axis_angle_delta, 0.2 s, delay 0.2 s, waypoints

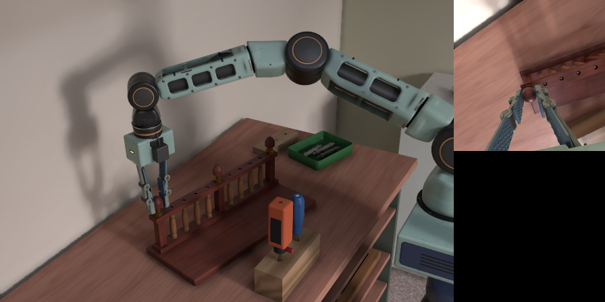R 642 237 161, -1 -1 -100, -30 -95 1, 27. Base. Camera -139 1143 938, 47 -74 -48, -85 -52 -4

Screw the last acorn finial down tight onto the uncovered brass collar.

position: 0.1 0.0 -0.5; rotation: -0.01 -0.01 -1.00 49.7; gripper: 2.5
base: 0.0 0.0 0.0
